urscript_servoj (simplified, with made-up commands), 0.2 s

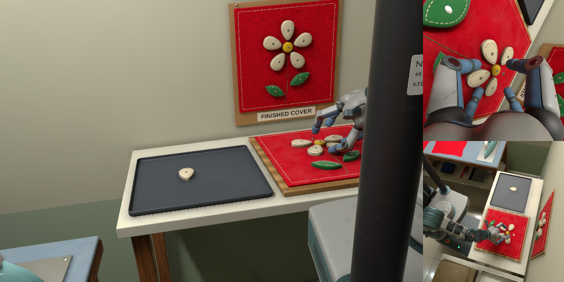R joints 67 -77 19 131 -22 -5 15, 523 50 44, 45 46 -76, 88 -11 46, 75, tips 0 -47 157, 48 0 157, 0 47 157, -47 0 157. Torso joints 537. Camera -361 307 409, 92 8 -38, 5 -100 -8
servoj([1.1636, -1.3503, 0.3351, 2.2915, -0.3835, -0.0879, 0.2585])
rq_move(136)
set_thumb([0.000, -0.047, 0.157])
set_index([0.048, 0.000, 0.157])
set_middle([0.000, 0.047, 0.157])
set_ring([-0.047, 0.000, 0.157])
set_torso([0.537])

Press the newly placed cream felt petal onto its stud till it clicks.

servoj([1.1630, -1.3494, 0.3112, 2.2912, -0.3834, -0.0656, 0.2665])
rq_move(123)
set_thumb([0.000, -0.053, 0.157])
set_index([0.049, 0.000, 0.157])
set_middle([0.000, 0.049, 0.157])
set_ring([-0.051, 0.000, 0.157])
